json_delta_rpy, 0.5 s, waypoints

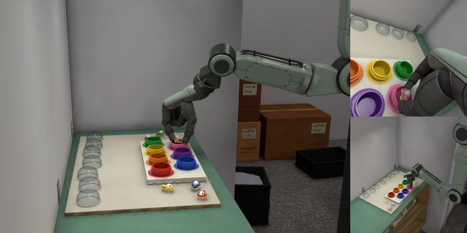R 452 -219 60, 0 0 -100, 57 -82 0, 14, tips 19 32 148, 21 78 150, 8 52 86, -13 48 76. Base. Camera 906 919 464, -35 -90 -27, -93 36 1

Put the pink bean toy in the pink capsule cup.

{"arm": {"position": {"x": 0.0, "y": 0.0, "z": -0.7}, "rotation": {"roll": -0.1, "pitch": 0.0, "yaw": 0.0}, "grip": 0.13, "thumb": {"thumb_x": 0.1, "thumb_y": -1.1, "thumb_z": 0.0}, "index": {"index_x": 0.0, "index_y": 0.9, "index_z": 0.0}, "middle": {"middle_x": -0.1, "middle_y": -0.1, "middle_z": -0.2}, "ring": {"ring_x": 0.0, "ring_y": 0.0, "ring_z": -0.1}}}
